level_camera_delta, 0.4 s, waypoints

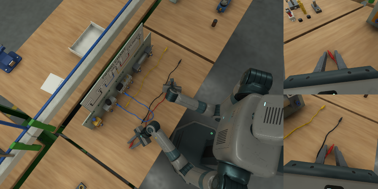R 171 1450 549, 11 78 62, 99 0 -17, 32. L -134 1450 92, -60 72 -36, -52 0 86, 34. Base. Camera 1467, -4 95 30, 100 4 0

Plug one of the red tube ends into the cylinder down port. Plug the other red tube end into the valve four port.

R500502500500500500485 L500501500500500500483
